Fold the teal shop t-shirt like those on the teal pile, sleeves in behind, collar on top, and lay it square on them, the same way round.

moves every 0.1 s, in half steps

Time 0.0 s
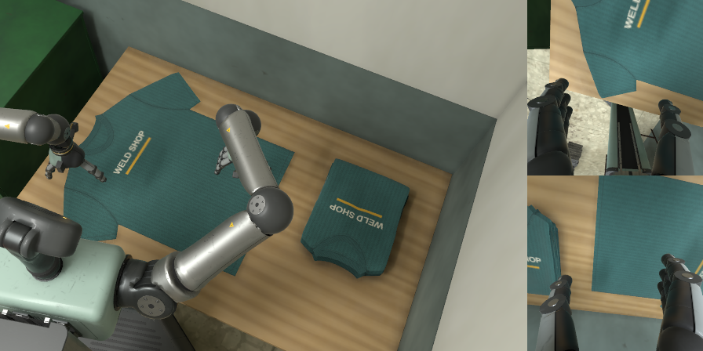C562 R505851443499600500401499517126t500425645i523574647m500574647r477574647e518764369 L385855437500600500599500483126t500576645i523426647m500426647r477426647e314763425

R499498498 L499498498
B504500495
B514501483
L499500502 B527501468
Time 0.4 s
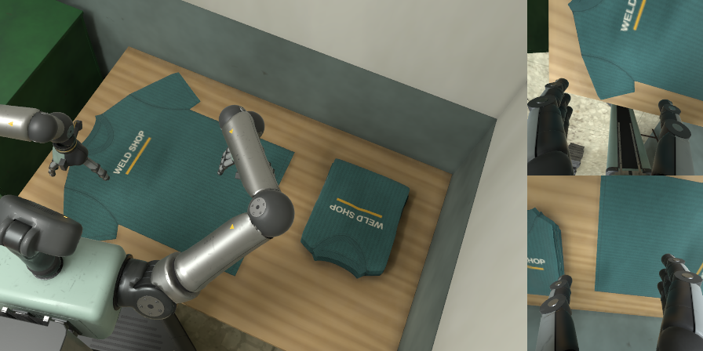C562 R508850441499600501402499520126t500425645i523574647m500574647r477574647e519764369 L389854440500600501598500480126t500576645i523426647m500426647r477426647e316763429

B538501456
B544500449
B545500447
B540501452
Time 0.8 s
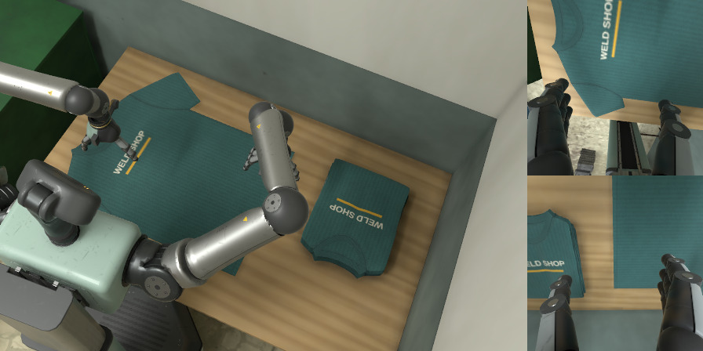C562 R528851444499600500406499535126t500425645i523574647m500574647r477574647e526764369 L410855461500600500594500465126t500576645i523426647m500426647r477426647e334763457

B530501463
B518500477
hold
hold
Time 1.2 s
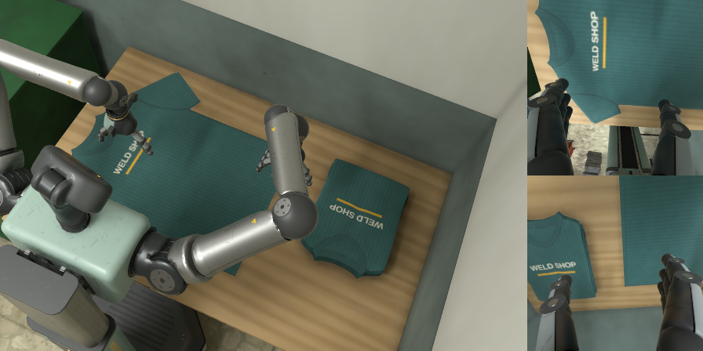C562 R535851441499600500409499540126t500425645i523574647m500574647r477574647e530764366 L418855465500600500592500460126t500576645i523426647m500426647r477426647e345763470

hold
hold
hold
hold
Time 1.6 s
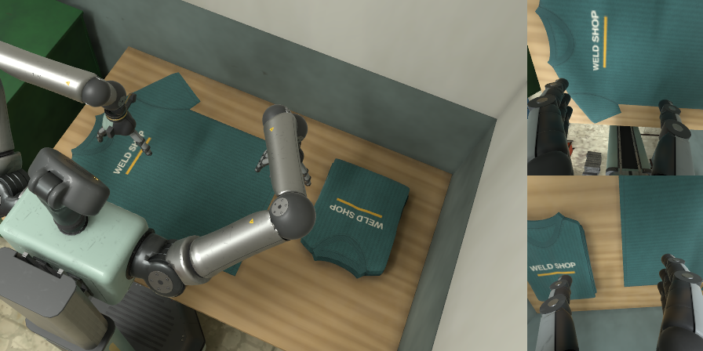C562 R534851441499600500408499540126t500425645i523574647m500574647r477574647e530764367 L418855465500600500592500460126t500576645i523426647m500426647r477426647e345763470

hold
hold
hold
hold
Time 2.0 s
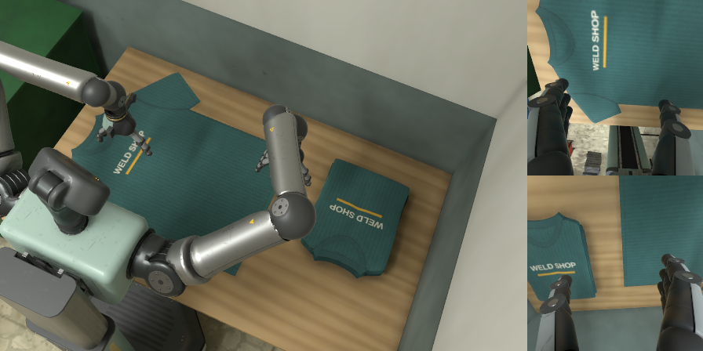C562 R534850441499600500408499540126t500425645i523574647m500574647r477574647e530764367 L417855465500600500592500460126t500576645i523426647m500426647r477426647e345763470

hold
R501498498
R506496495502502501500
R511492491
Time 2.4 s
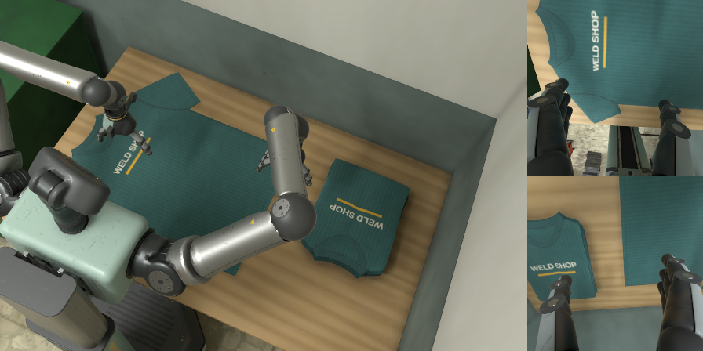C562 R535850441499600501409498541126t500425645i523574647m500574647r477574647e530764366 L417855465500600500592500460126t500576645i523426647m500426647r477426647e345763470

R517490486504504499500
R522488484504504499500
R525488480506506502500e503500478
R530488478506508502500e502500471
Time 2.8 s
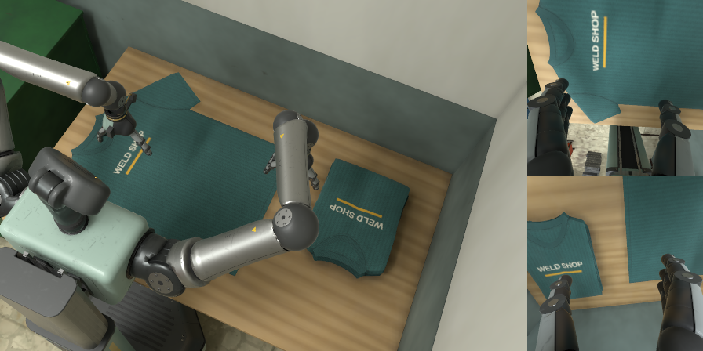C562 R541848437498600505411496545126t500425645i523574647m500574647r477574647e531764361 L417855465500600500592500460126t500576645i523426647m500426647r477426647e345763470

R533486474508508502500e504504466
R536488469508508502500e507508462
R539488466510508503500e508512459
R541490462511508503500e508516454
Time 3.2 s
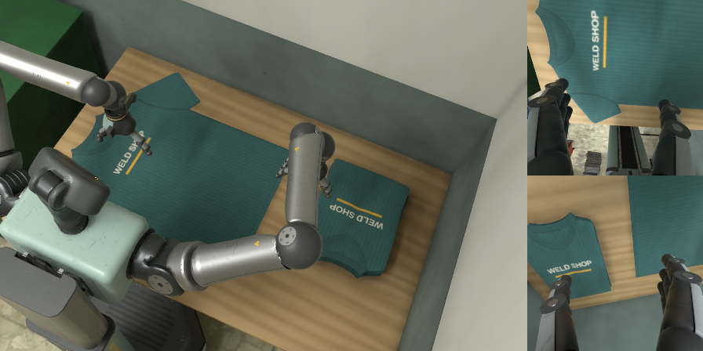C562 R550846431496599512414491549126t500425645i523574647m500574647r477574647e533766351 L417855465500600500592500460126t500576645i523426647m500426647r477426647e345763470

R539494460511508505500e508520452
R539498460511508505500e509524450
R537502459513508506500e511528451
R533508460514508508500e511534449
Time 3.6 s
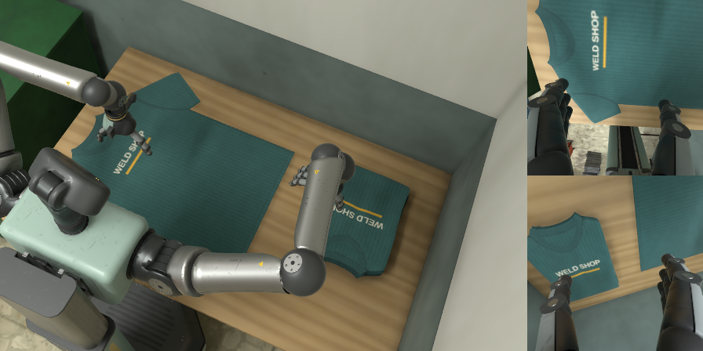C562 R559846423492597522417481553126t500425645i523574647m500574647r477574647e535772339 L418855465500600500592500460126t500576645i523426647m500426647r477426647e345763470

R530514461514506510500e511540451
R526522464516506511500e512546453
R520528468516504511500e511552455
R514532475516502511500e513558462
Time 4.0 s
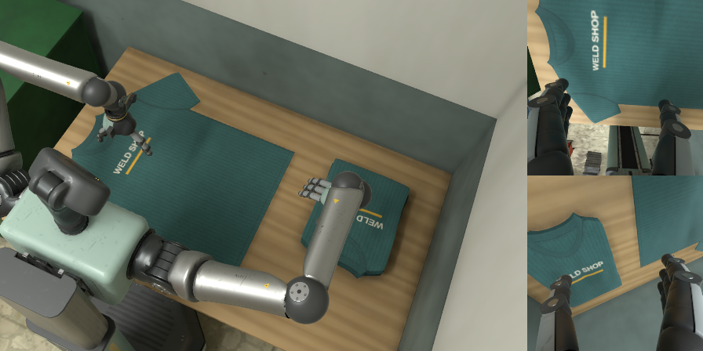C562 R564851417485593532421469553126t500425645i523574647m500574647r477574647e537782328 L418855465500600500592500460126t500576645i523426647m500426647r477426647e345763470

R507538483517500513500e514564469
R500544494519496514500
R492548506517494513500
R483548516517492513500e516572494
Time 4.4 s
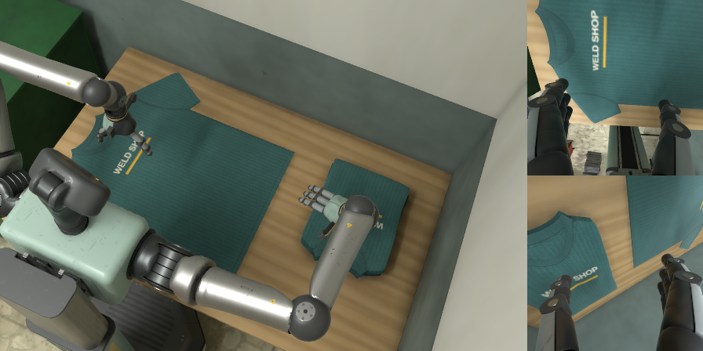C562 R565862416473585545424452545126t500425645i523574647m500574647r477574647e540797322 L418855465500600500592500460126t500576645i523426647m500426647r477426647e344763470

R475548526519488514500e518578503
R467546540519486512500e518580518
R458544550517484512500e517572526
R451540560518480510500e518570537
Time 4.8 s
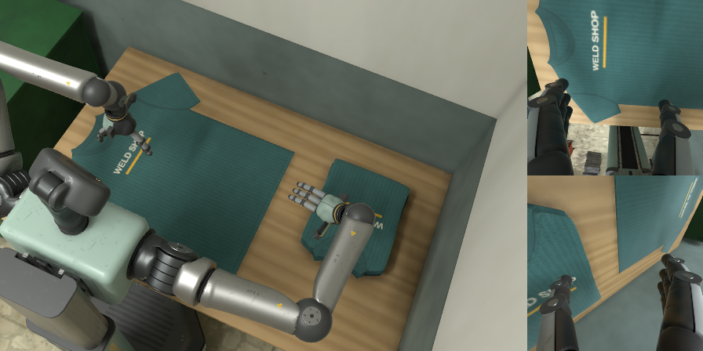C562 R557872426459575552426440529126t500425645i523574647m500574647r477574647e544813324 L418855465500600500592500460126t500576645i523426647m500426647r477426647e344763470

R444534567519478508500e518568545
R438526575519474508500e514556557
R432518580517472505500e513546567
R420510591518468501500e517542582
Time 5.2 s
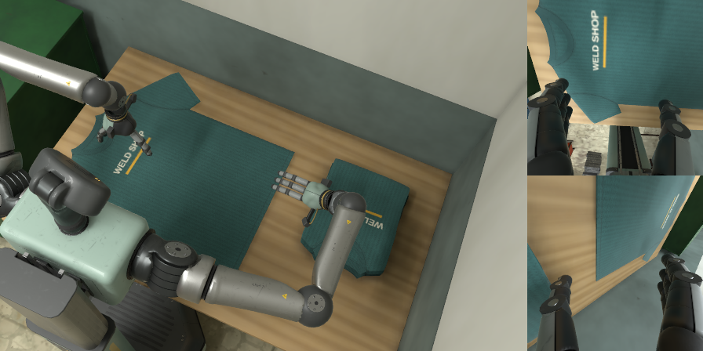C562 R543877443445566552425434505126t500425645i523574647m500574647r477574647e547825335 L418855465500600500592500460126t500576645i523426647m500426647r477426647e345763470

R419504590517468499500e512530585
R421498583516468494500e509514582
R420490578515468492500e506506585
R422486573514468489500e503498589
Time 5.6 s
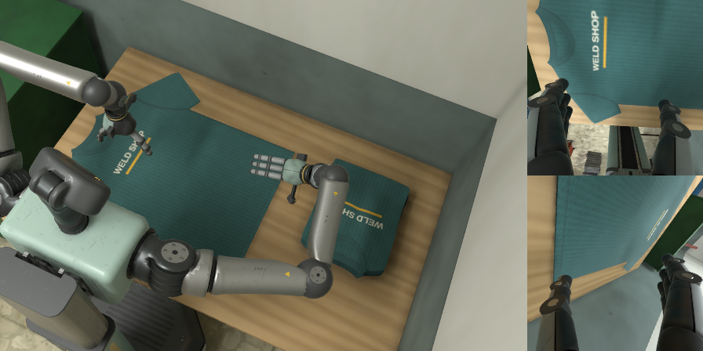C562 R526876460436563544425438479126t500425645i523574647m500574647r477574647e549829353 L418855465500600500592500460126t500576645i523426647m500426647r477426647e345763470

R424488567512466487500e498484589
R429490556510464482500e494470588
R436494546509464478500e492464583
R445498536507464475500e488460580
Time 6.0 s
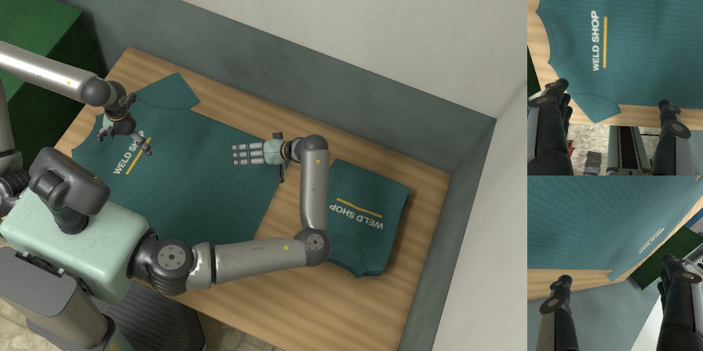C562 R511876472435569531426451454126t500425645i523574647m500574647r477574647e548824372 L417855465500600500592500460126t500576645i523426647m500426647r477426647e345763470

R456502527506464475500e484454575
R468506517504464472500e479448569
R483506509503468470500e478448558
R494504507503468468500e476440553
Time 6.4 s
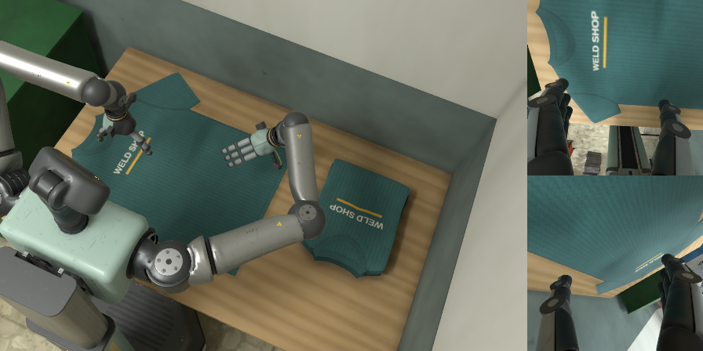C562 R506877475444581518432468434126t500425645i523574647m500574647r477574647e544813386 L417855465500600500592500460126t500576645i523426647m500426647r477426647e345763470

R506504502501470469500e475446547
R515498498499472468500e473444542
R524494497498474470500e473444536
R530488497498478470500e472446531
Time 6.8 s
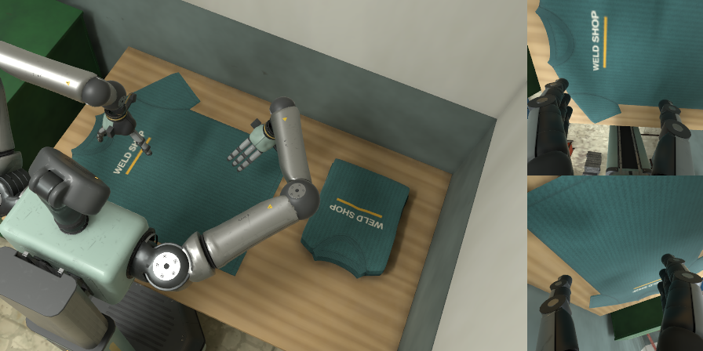C562 R511878475461592508442483420126t500425645i523574647m500574647r477574647e539801394 L417855465500600500592500460126t500576645i523426647m500426647r477426647e345763470

R535484496498480470500e471446527
R537480494498482472500e470448522
R540476493497484474500e471452520
R538476493499486477500e474460517
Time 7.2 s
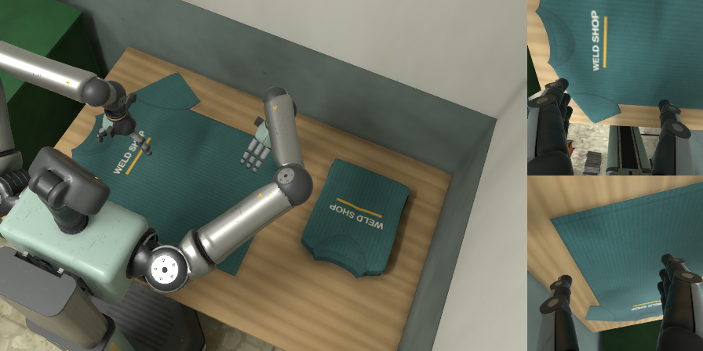C562 R520874474480598503451493413126t500425645i523574647m500574647r477574647e533789397 L417855465500600500592500460126t500576645i523426647m500426647r477426647e345763470

R538476493498488479500e473460515
R536476492498490480500e475466513
R531474493497490482500e478470512
R527478494498492485500e480476511
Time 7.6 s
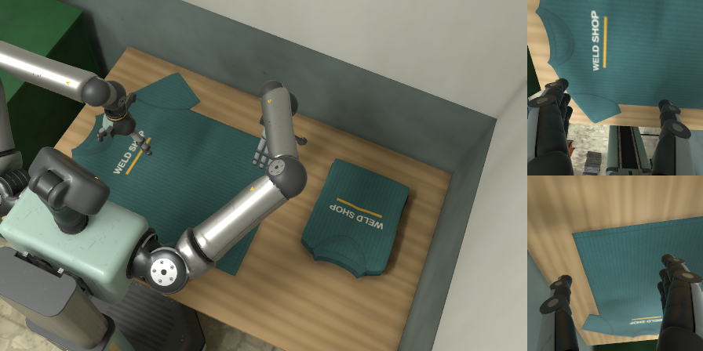C562 R528869473493600501457498410126t500425645i523574647m500574647r477574647e528781399 L417855465500600500592500460126t500576645i523426647m500426647r477426647e345763470

R525480495500494487500e483480507
R516482494498496491500e485486508
R512486495498498493500e489490509
R507492496e491494508
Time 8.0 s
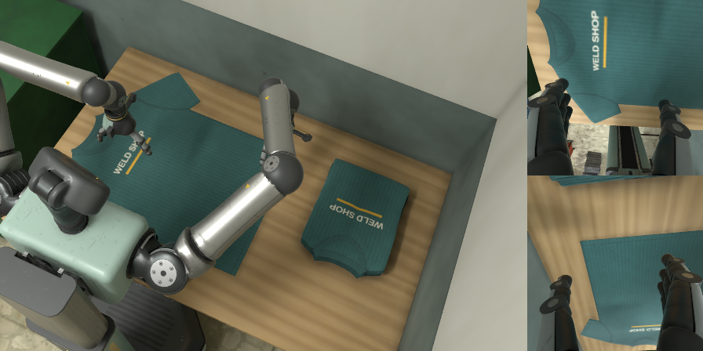C562 R532866472499600500460500409126t500425645i523574647m500574647r477574647e526777399 L417855465500600500592500460126t500576645i523426647m500426647r477426647e345763470

R501496498501500498500e496500505
hold
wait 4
R497496497
hold
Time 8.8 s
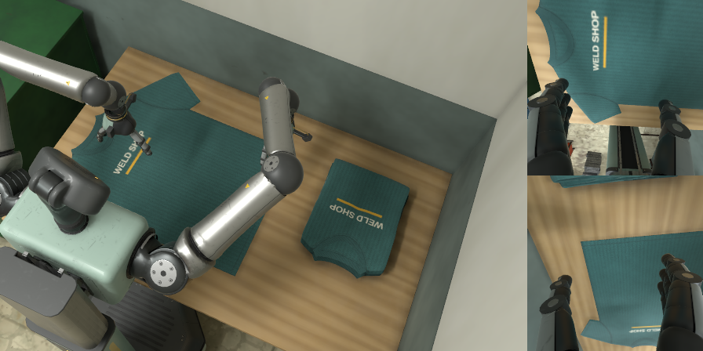C562 R532866472500600500459500409126t500425645i523574647m500574647r477574647e526777399 L417855465500600500592500460126t500576645i523426647m500426647r477426647e345763470

hold
hold
R499504498t500501500 L496506507500494500500t500499500i500501500m500501500r500501500
R499508498t500505502i500497501m500497501r500497501 L492512519500488500500t500494502i500503501m500503501r500503501
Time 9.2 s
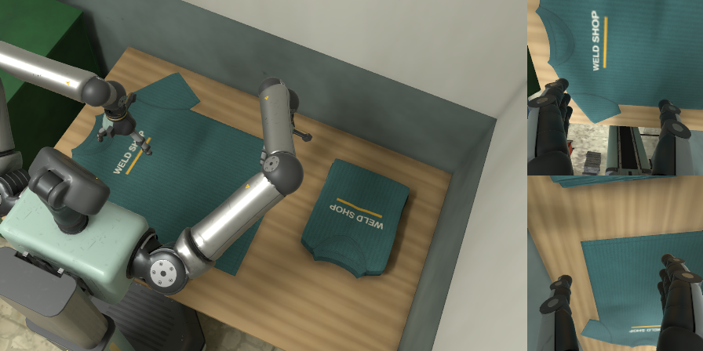C562 R532866472500600500459500409126t500425645i523574647m500574647r477574647e526777399 L417855465500600500592500460126t500576645i523426647m500426647r477426647e345763470

R498510499t500501500i500499500m500499500r500499500 L491514524500484500500t500499500i500501500m500501500r500501500
R498510499t500503500i500496500m500496500r500496500 L490516526500482500500t500497500i500504500m500504500r500504500
R498512499t500503499i500496499m500496499r500496499 L489518530500480500500t500498500i500501500m500501500r500501500
R498514499t500502500i500499500m500499500r500499500 L488520532500478500500t500489503i500505502m500505502r500505502
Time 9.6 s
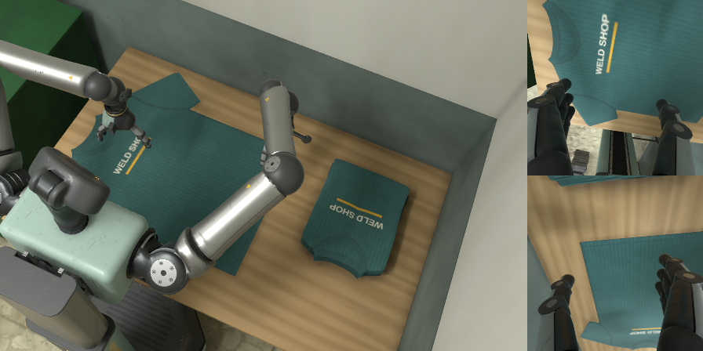C562 R532869473500600500459500409122t500429646i523569647m500569647r477569647e526779399 L415859472500600500597500474124t500572646i523430647m500430647r477430647e343767472

R499516498t500514503i500494502m500494502r500494502 L488522534500476500500t500499500i500501500m500501500r500501500
R499516498t500501500i500498500m500498500r500498500 L487522536502474499500t500498499i500503499m500503499r500503499
R498518499t500502498i500497499m500497499r500497499 L486524540502474501500
R498518499t500500498i500497499m500497499r500497499 L485526542500472500500t500497498i500503499m500503499r500503499
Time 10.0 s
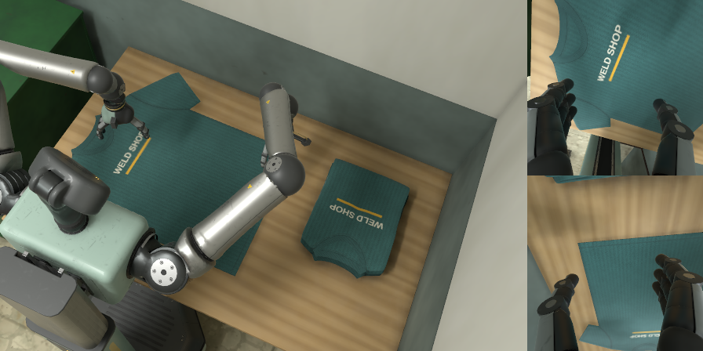C562 R532873473500600500459500409114t500434646i523565647m500565647r477565647e527781400 L413864480500600500600500493116t500568646i523433647m500433647r477433647e341771475

R498518499i500497499m500497499r500497499 L487526542500470500500t500498499i500504500m500504500r500504500
R498520499t500503500i500496500m500496500r500496500 L485528543502470501500t500496500i500506500m500506500r500506500
R501522498i500496500m500496500r500496500 L484528545502470501500t500494500
R501520498t500504500i500494500m500494500r500494500 L484530547500468500500t500491500i500505500m500505500r500505500e499520510
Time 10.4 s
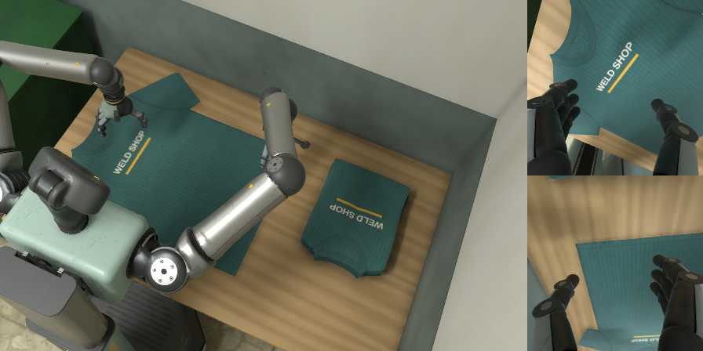C562 R532878473500600500459500409107t500436645i523561647m500561647r477561647e528783401 L410871490499600500599501516107t500563645i523439647m500439647r477439647e340776478

R498522499t500507500 L485528550501468498500t500491500i500505500m500505500r500505500
R498522499t500510500i500495500m500495500r500495500 L484528547502468499500t500493500i500506500m500506500r500506500
R500520500t500509499i500495500m500495500r500495500e505524512 L484530547502468501500t500494500i500505500m500505500r500505500
R501520498t500508499i500494500m500494500r500494500e507528511 L486530548500468500500t500494500i500506500m500506500r500506500
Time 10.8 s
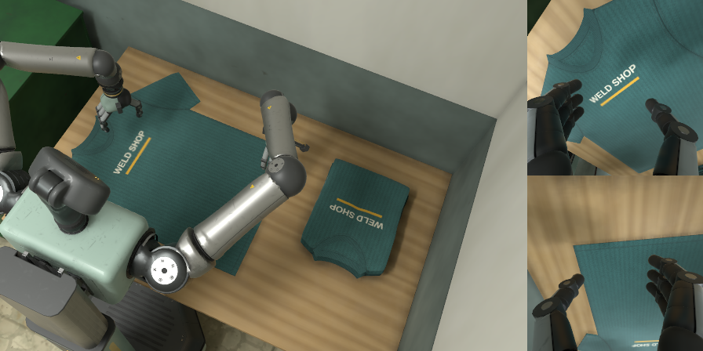C562 R532882473500600500459500409094t500444645i523556647m500556647r477556647e529787402 L406877500500600500593500537093t500555645i523444647m500444647r477444647e339781480

R499522498t500506500i500495500m500495500r500495500 L486530548500468500500t500494500i500505500m500505500r500505500
R501522498t500506500i500494500m500494500r500494500 L484530547502468501500t500494500i500506500m500506500r500506500
R498520499t500506500i500495500m500495500r500495500 L484528545502468501500t500493500i500505500m500505500r500505500
R498520499t500507500i500494500m500494500r500494500 L487526544500470500500t500493500i500506500m500506500r500506500
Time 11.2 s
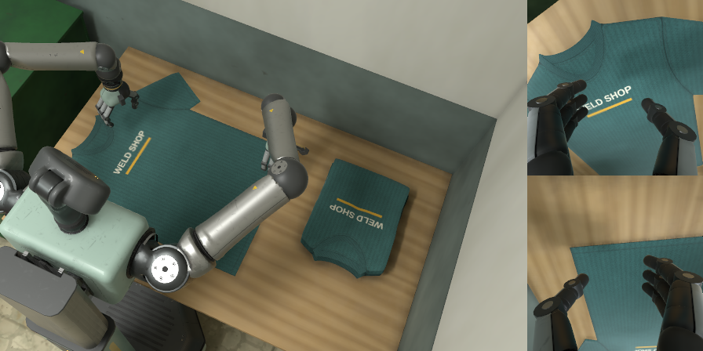C562 R532888474500600500459500409078t500452645i523548647m500548647r477548647e530790402 L403884512500600500579500561079t500548645i523452647m500452647r477452647e340786483

R500520500t500507500i500495500m500495500r500495500 L487526544501470498500t500494500i500505500m500505500r500505500
R501518498t500507500i500494500m500494500r500494500 L487526542502472499500t500494500i500506500m500506500r500506500
R499518498t500506500i500495500m500495500r500495500 L486526540502472501500t500494499i500505500m500505500r500505500
R499518498t500504500i500495500m500495500r500495500 L487522538500474500500t500494499i500505500m500505500r500505500
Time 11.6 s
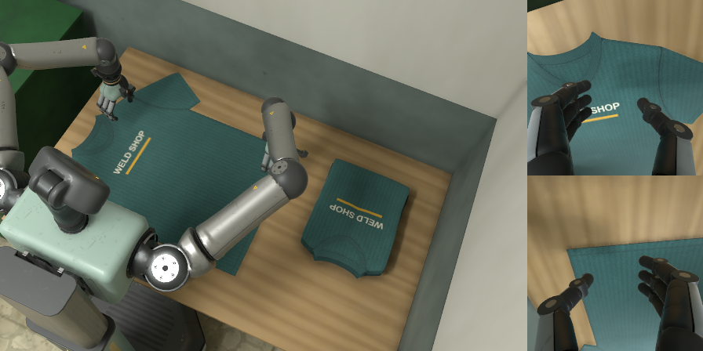C562 R532892474500600500459500409065t500459645i523542647m500542647r477542647e531793403 L400891522500600500564500577066t500542645i523458647m500458647r477458647e341791485

R500516500t500504500i500495500m500495500r500495500e501524511 L488520534500476500500t500496500i500505500m500505500r500505500
R500514500t500505500i500495500m500495500r500495500e502524509 L490520533502478501500t500495500i500505500m500505500r500505500
R499514498t500505500i500495500m500495500r500495500e499518510 L491518531502480501500t500495500i500505500m500505500r500505500
R499510498501498498500t500505500i500495500m500495500r500495500e497512510 L490516526500482500500t500495500i500505500m500505500r500505500
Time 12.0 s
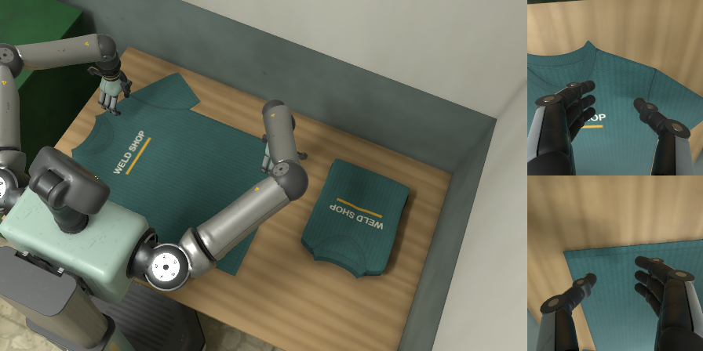C562 R532896474500600500459500409055t500464645i523536647m500536647r477536647e531797404 L398895530500600500550500587055t500536645i523464647m500464647r477464647e343795486

R499510498t500504500i500495500m500495500r500495500 L491514522501484498500t500496500i500505500m500505500r500505500
R499508498500500500500t500504499i500498500m500498500r500498500 L492512520501486498500i500501500m500501500r500501500
R501504498t500511497i500495499m500495499r500495499 L495506511502490501500t500491498i500505499m500505499r500505499
Rt500501500i500499500m500499500r500499500 L499500502t500499500i500501500m500501500r500501500
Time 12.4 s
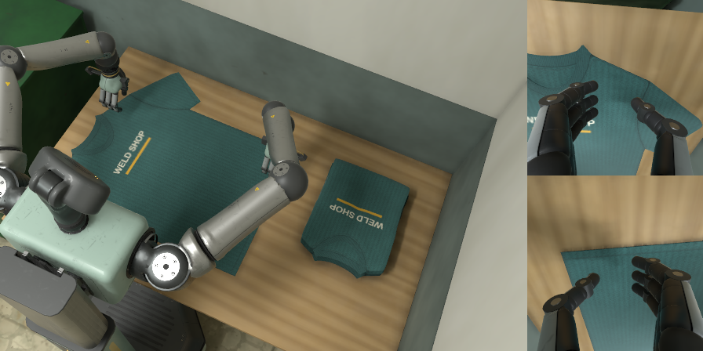C562 R532898474500600500460500408045t500469644i523532646m500532646r477532646e532798404 L396898534500600500540500592046t500532645i523468646m500468646r477468646e344798487

Ri500499500m500499500r500499500 Lt500497500i500502500m500502500r500502500
Lt500503501
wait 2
L499498498
hold
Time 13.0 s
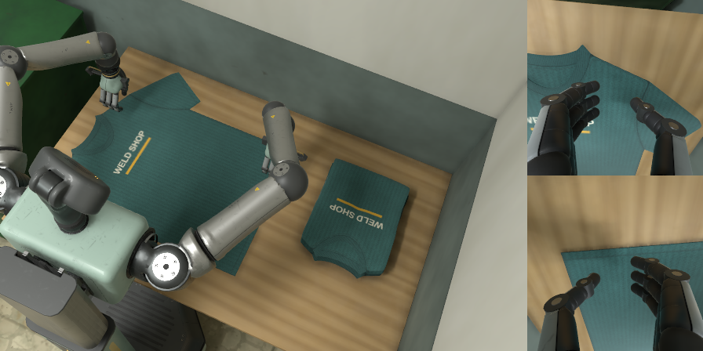C562 R533898474500600500460500408045t500468645i523531646m500531646r477531646e532798404 L396898534500600500540500592045t500532645i523469646m500469646r477469646e345798487

L499496496
hold
L499498498
hold
R499502498 L499502498
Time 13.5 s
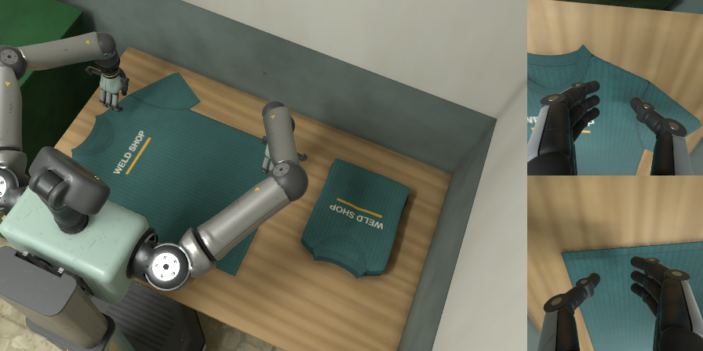C562 R533898474500600500460500408045t500468645i523531646m500531646r477531646e532798404 L396898534500600500540500592045t500532645i523469646m500469646r477469646e344798487

R497508497 L499508498
R497514497 L499514498
R497518497 L499518498
R497520497e499522510 L497520497
